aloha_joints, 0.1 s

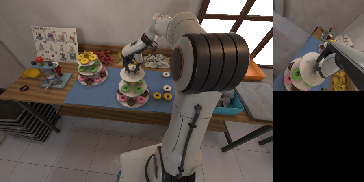R joints 11 11 98 15 83 -118, 583 33 241, -1 1 -100, 36 93 0, 9, tips 21 43 176, 22 82 178, 10 64 89, -14 61 79, -31 60 72. Torso joints 463. Base. Camera 17 138 726, 63 -15 -76, -23 -97 0
[0.200, 0.185, 1.704, 0.269, 1.454, -2.054, 0.07, 0.021, 0.043, 0.176, 0.022, 0.082, 0.178, 0.010, 0.064, 0.089, -0.014, 0.061, 0.079, -0.031, 0.060, 0.072, 0.463, 0.000, 0.000, 0.000]

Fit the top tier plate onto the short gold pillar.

[0.200, 0.186, 1.714, 0.276, 1.440, -2.049, 0.00, 0.023, 0.059, 0.171, 0.026, 0.067, 0.172, 0.009, 0.063, 0.089, -0.015, 0.062, 0.079, -0.031, 0.060, 0.072, 0.463, 0.000, 0.000, 0.000]
